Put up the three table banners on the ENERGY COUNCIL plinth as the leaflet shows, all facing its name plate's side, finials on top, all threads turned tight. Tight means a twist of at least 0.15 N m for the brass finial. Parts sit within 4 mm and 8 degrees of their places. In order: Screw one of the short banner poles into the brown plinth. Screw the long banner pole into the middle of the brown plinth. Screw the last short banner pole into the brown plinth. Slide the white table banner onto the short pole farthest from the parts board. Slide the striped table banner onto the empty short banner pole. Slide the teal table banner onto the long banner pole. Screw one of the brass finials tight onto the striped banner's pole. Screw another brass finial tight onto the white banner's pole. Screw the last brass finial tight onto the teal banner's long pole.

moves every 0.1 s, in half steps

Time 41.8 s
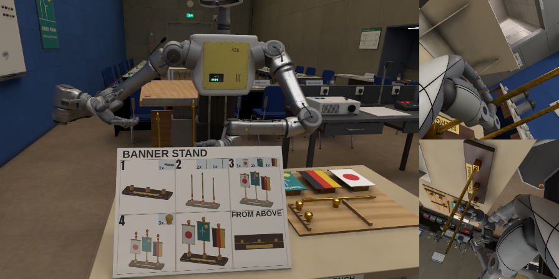C518 R426556509594467491534593516104t509490633i525612635m507613635r489613631e381566594 L486591499405488471471495596000t518458622i519440623m507452568r489454560e608578554

L501500502t500493497i501506497
Lt500501500i499500500
Li499499500
Lt500501500
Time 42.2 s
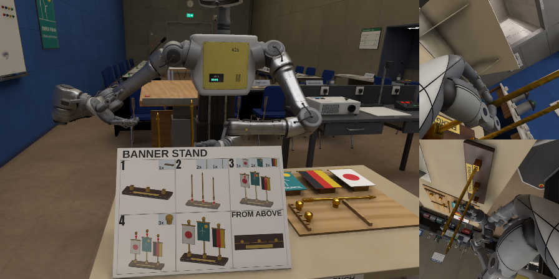C518 R426556509594467491534593516104t509490633i525612635m507613635r489613631e381566594 L486591499405488471471495596000t518460622i519439623m507452568r489454560e608578554

Li500499500
Lt500503500i500497500
Lt499508500i499492500m500501504r500501503
Li499492500m500501507r500501506
Lm499502508r500501506
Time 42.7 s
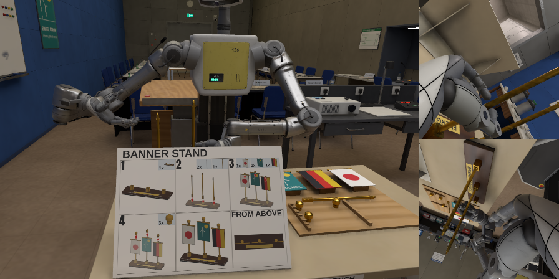C518 R426556509594467491534593516104t509490633i525612635m507613635r489613631e381566594 L486591499405488471471495596009t517467622i518431623m507453573r489455564e608578554

Lm499500507r500501506
Lm500500505r500501505
Lr500501504
hold
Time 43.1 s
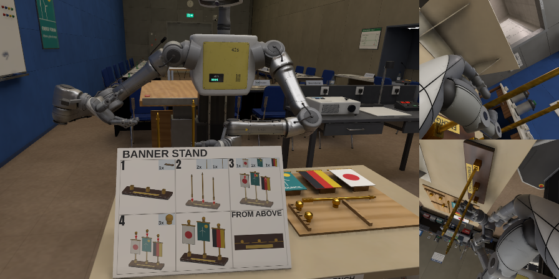C518 R426556509594467491534593516104t509490633i525612635m507613635r489613631e381566595 L486591499405488471471495596010t517468622i518430623m507453579r489456570e608578554

Lr500501501
hold
Lm499500501r500500501
L505498503
L528498510
L555498517500502500500i500501500
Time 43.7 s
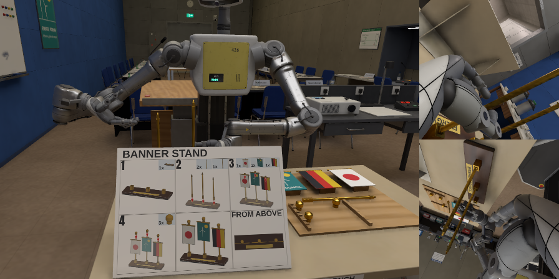C518 R425556509594467491535593516104t509490633i525612635m507613635r489613631e381566594 L488591499405488471471495596010t517468622i518430623m506454580r489456572e610578555

L589502522499504498500t500498500i500502500m500499500r500500499
L610504522499508496500t500500501i500501500r500501500
L620508508500520492500t500500501r500501500e610434522
L620510491500530484500t500501500r500500501
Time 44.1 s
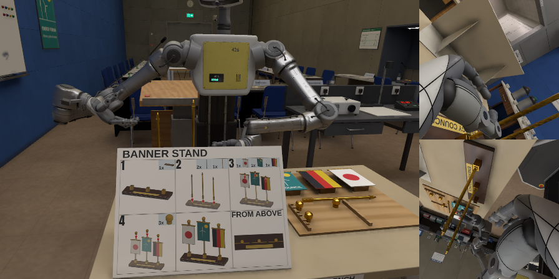C518 R426556510594467491534593516104t509490633i525612635m507613635r489613631e381566595 L509592503403492477478496597009t517468623i518430623m506453580r489457571e631569561

L618510476499534475500r500499500
L618506470496532470500
L618504463494526467500
L617502459493522465500
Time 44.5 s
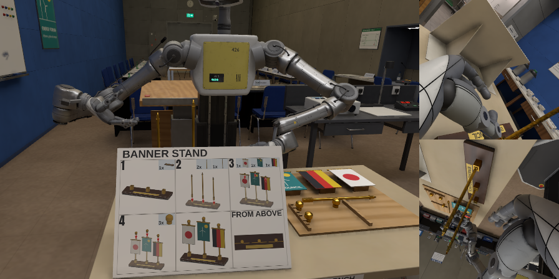C518 R426556509594467491534593516104t509490633i525612635m507613635r489613631e381566595 L530594499400509497497499600010t517468622i518430623m506453580r489456571e649551565

L615502457492516461500
L613502456493512459500e537442516
L610502455493508459500e530426498
L607504456493504457500e523414485
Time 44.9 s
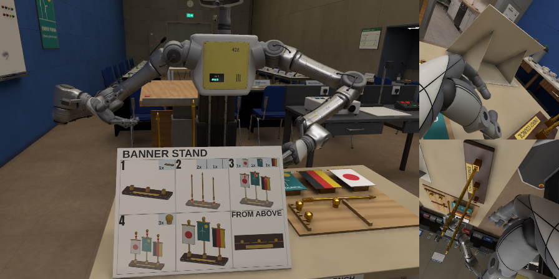C518 R426556509594467491534593516104t509490633i525612635m507613635r489613631e381566595 L558597489409541507510503599010t517468622i518430623m506453580r489456571e657538569

L607502458492500454500e521446506
L608504461493498450500e519490530
L608510467495494449500e515516537
L608512467496492447500e509516527
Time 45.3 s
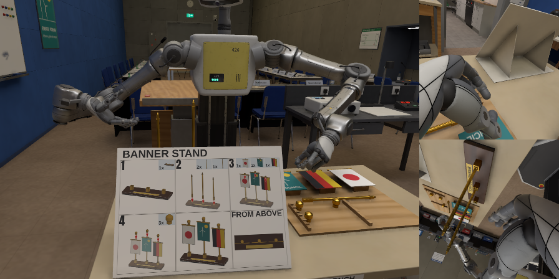C518 R426556509594467491534593516104t509490633i525612635m507613635r489613631e381566595 L581600480429570504510504599010t517468622i518430623m506453580r489456571e662532573

L607516471499488444500e505510518
L604520474499486442500
L601522480499484442500
L595526486503484445500
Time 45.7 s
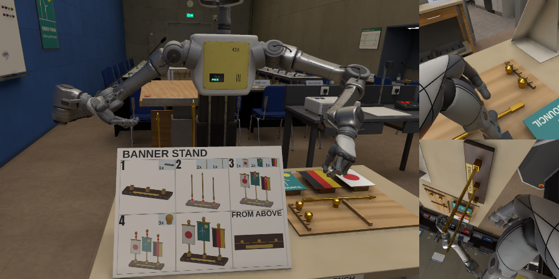C518 R426556509594467491534593516104t509490633i525612635m507613635r489613631e381566595 L605605474463593499501502600010t517468622i518430623m506453580r489456571e663533576

L589528491504484447500
L580530497504484454500
L562526500503488466500
L541518503501494480500
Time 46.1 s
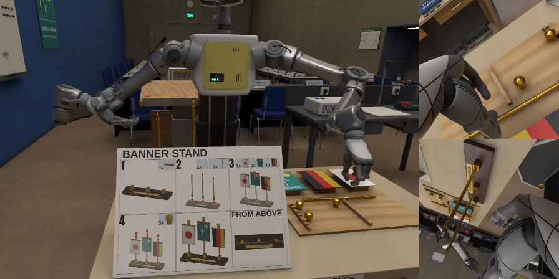C518 R426556509594467491534593516104t509490633i525612635m507613635r489613631e381566595 L624611473494600500490500600010t517468622i518430623m506453580r489456571e662535575

L520510503501498490500
hold
hold
hold
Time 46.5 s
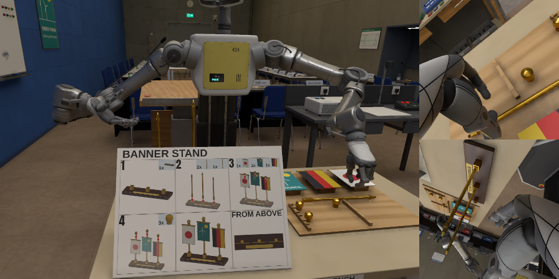C518 R426556509594467491534593516104t509490633i525612635m507613635r489613631e381566595 L627612473499600500489500599010t517468622i518430623m506453580r489456571e661536575

hold
L499498502
L498498501
hold
hold
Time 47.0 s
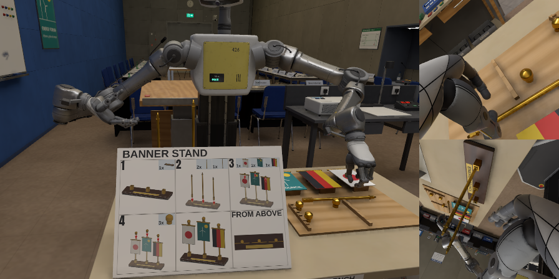C518 R426556509594467491534593516104t509490633i525612635m507613635r489613631e381566595 L626612473499600500489500599010t517468622i518430623m506453580r489456571e661536575

hold
L501516502e495508495
L501532502e491518494
L501544502498498499500e488528497
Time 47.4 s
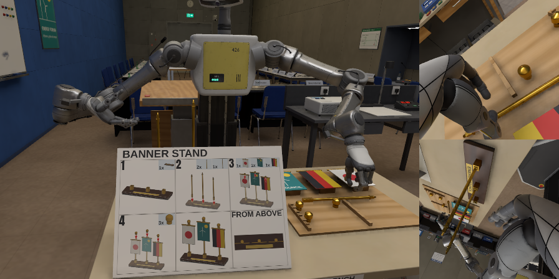C518 R426556509594467491534593516104t509490633i525612635m507613635r489613631e381566595 L626617473499600500489500599010t517468622i518430623m506453580r489456571e661537575

L501548502
L501542504
L501532502
L499524502
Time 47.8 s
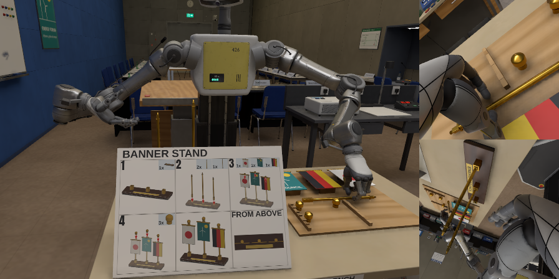C518 R426556509594467491534593516104t509490633i525612635m507613635r489613631e381566595 L626625473499600500489500599010t517468622i518430623m506453580r489456571e658543575

L499516502
L499508502
hold
L501502502
Lt500498500
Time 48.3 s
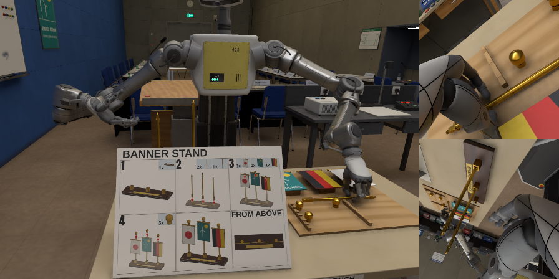C518 R426556510594467491534593516104t509490633i525612635m507613635r489613631e381566595 L626627473499600499489501599010t517468622i518431623m506453580r489456571e658545575

Lt501495500i500504501
hold
Lt501495500
Lt501495500i501505500
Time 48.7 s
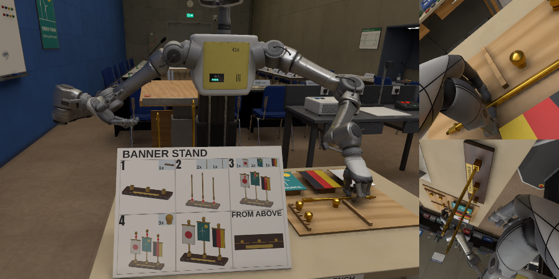C518 R426556509594467491534593516104t509490633i525612635m507613635r489613631e381566595 L626626472499600499489501599003t517463622i518433624m506453580r489456571e658545575

Lt501495500
Lt501495500i500505500
Lt500501500i500504500
Lt500495498i500504498
Lt501486494i502513493m500500497r500500497
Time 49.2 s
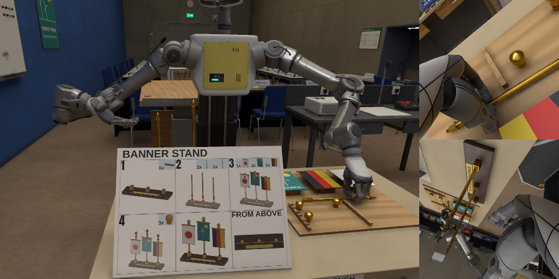C518 R426556509594467491534593516104t509490633i525612635m507613635r489613631e381566595 L626627472499600499489501599000t518459622i519438623m506453580r489456571e658545575

Lt502476489i504521487
Lt503476488i505522487m500500497r500500497
Lt503476489m500500497r500500497
L499494502t502477489m500500497r500500497
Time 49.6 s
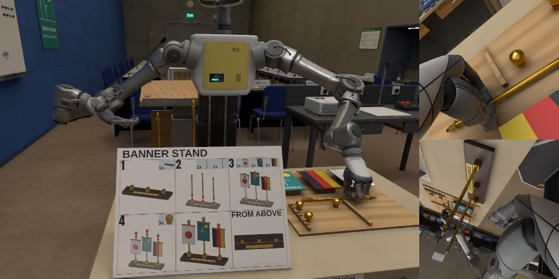C518 R426556509594467491534593516104t509490633i525612635m507613635r489613631e381566594 L626627473499600499489501599000t518457622i519439622m507453575r489456567e658545575

L501488504t502477489m500500497r500500497
L501478502t502477488m500500497r500499497
L501470502t502477488m500500497r500499497
L501458502t502477488m500500497r500499497
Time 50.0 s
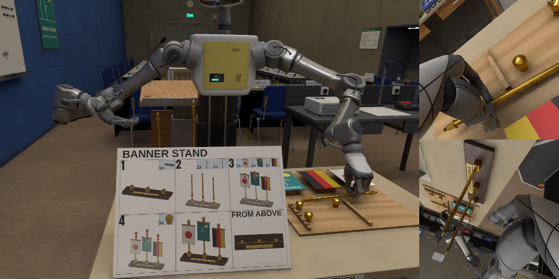C518 R426556509594467491534593516104t509490633i525612635m507613635r489613631e381566595 L626622473499600499488501599000t518457622i519439622m507453572r489455563e659543575

L499448502t502477488m500500497r500499497
L500442500t502477488m500499497
L502444501t502477488r500499499
L499452502t502477488
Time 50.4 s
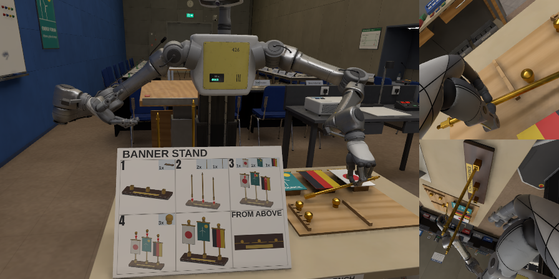C518 R426556509594467491534593516104t509490633i525612635m507613635r489613631e381566595 L627611473499600499489501599000t518457622i519439622m507452568r489454561e661536576

L501466502t502477488e506472493
L501482502t502477488e503482495
Lt502477488
Lt502477488
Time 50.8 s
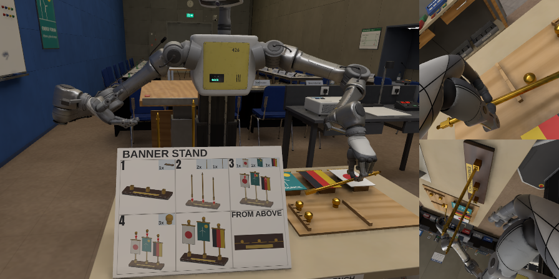C518 R426556509594467491534593516104t509490633i525612635m507613635r489613631e381566595 L626608473499600499489501599000t518457622i519439622m507452568r489454561e663532575

Lt502477488
L498494501500502500500t502477488
L485480502494508500500t502477488
L470464502484518498500t502477488
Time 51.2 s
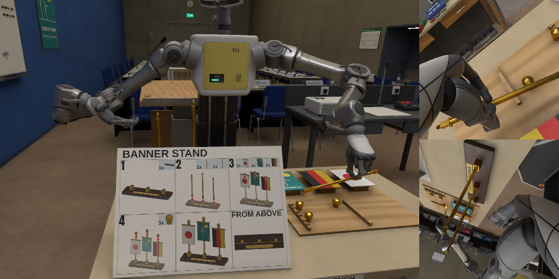C518 R426556509594467491534593516104t509490633i525612635m507613635r489613631e381566595 L624605472500600496493504600000t518457622i519439622m507452568r489454561e663532576

L461458508474530497500t502477488
L457458515466540495500t502477488
L453458520462546496500t502477487
L448460523462548496500t502477487
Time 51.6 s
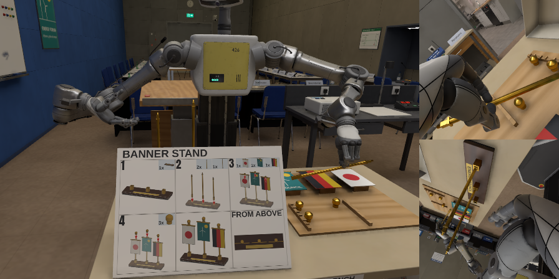C518 R426556510594467491534593516104t509490633i525612635m507613635r489613631e381566595 L615596474500596472522527594000t518457622i519439622m507452568r489454561e666534584

L446462525462548496500t502477487
L441462526462548496500t502477488
L436460528460548493500t502477488
L432458529460546493500t502477487
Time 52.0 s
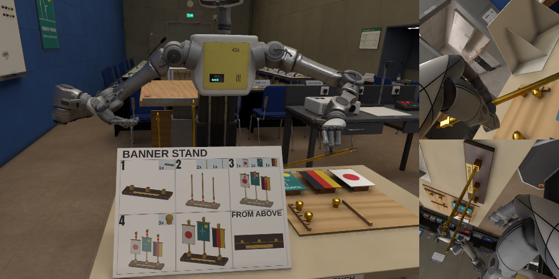C518 R426556509594467491534593516104t509490633i525612635m507613635r489613631e381566594 L601587478491585448553548570000t518457622i519439622m507452568r489454561e666540593

L430460531462546496500t502477487
L429462533462548496500t502477487
L427464532462548494500t502477488
L423464531465548493500t502477488
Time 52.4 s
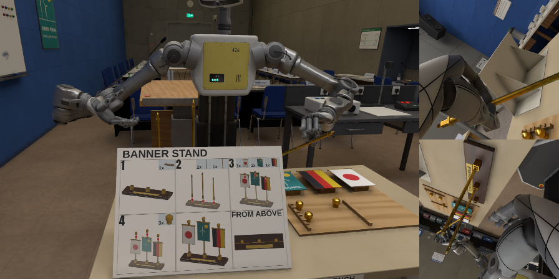C518 R426556509594467491534593516104t509490633i525612635m507613635r489613631e381566594 L587580483477572434572558538000t518457622i519439622m507452568r489454561e664550597

L421466530465550493500t502477488
L421466532462550494500t502477487
L421468532462550494500t501477487
L421470532464548494500t501477487
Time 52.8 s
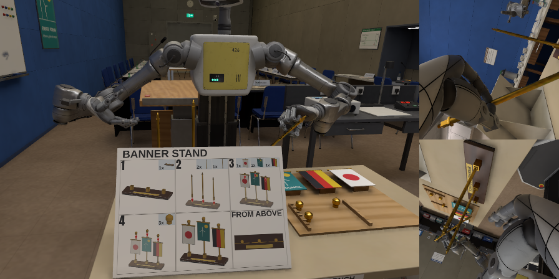C518 R426556509594467491534593516104t509490633i525612635m507613635r489613631e381566594 L567571490454553429582556490000t518457622i519439622m507452568r489454561e660554593

L419476532465550493500t501476488
L417480529465550493500t501476488
L418482528465550493500t501477488
L420486528465550493500t501477487
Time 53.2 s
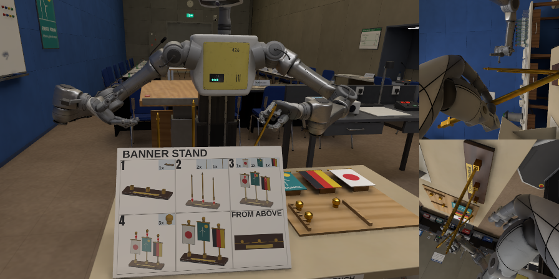C518 R426556509594467491534593516104t509490633i525612635m507613635r489613631e381566594 L549567496433538436574543448000t518457622i519439623m507452568r489454561e655556582

L420490528465550493500t501477487
L420494526467550491500t501477487
L422498527467550491500t501477487
L423504523467550491500t501477487
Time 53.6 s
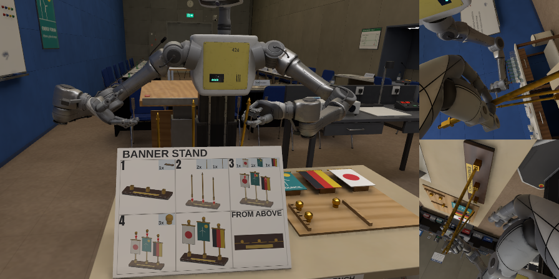C518 R426556509594467491534593516104t509490633i525612635m507613635r489613631e381566594 L532566502416529455552522417000t518457622i519439622m507452568r489454561e646556566

L428510522467548493500t501477487
L433512519471542492500t501477487
L446512516479532494500t501477487
L461510514486520496500t501477487
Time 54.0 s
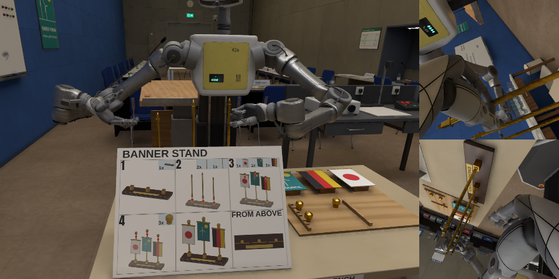C518 R425556509594467491534593516104t509490633i525612635m507613635r489613631e381566595 L518569506407526474527503404000t518457622i519439622m507452568r489454561e634555551

L481506509492510498500t501477487
Lt501477487
L501498502t501477487
Lt501477487
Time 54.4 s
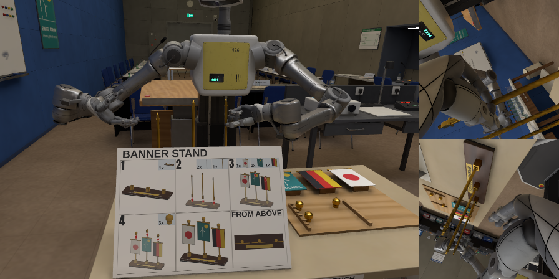C518 R426556509594467491534593516104t509490633i525612635m507613635r489613631e381566595 L516570507406526476525501403000t518457622i519439622m507452568r489454561e632555549

L501498502t501477487
L501500502502500501500t501477487
L504502501501500502500t501477487
L504504501501500504500t501477487
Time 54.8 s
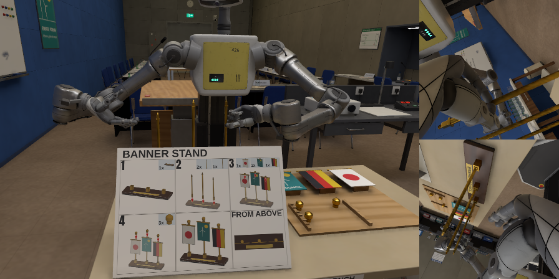C518 R426556509594467491534593516104t509490633i525612635m507613635r489613631e381566595 L516570507406525476525502403000t518457622i519439622m507452568r489454561e632556549

L504502501501500504500t501477487
Lt501477487
Lt501477487
Lt501477487
Lt501477487
Lt501477487
Lt501476487
L503498503t501476487
Lt501477487
